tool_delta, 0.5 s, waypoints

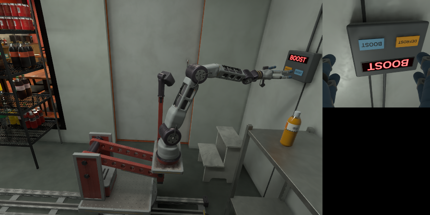R 827 216 1192, 98 -15 10, -11 0 99, 126, tips 18 -74 147, 18 74 146, -18 74 146, -18 -74 147. Base. Camera 1398, 1 39 92, 100 -3 0

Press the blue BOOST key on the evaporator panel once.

done
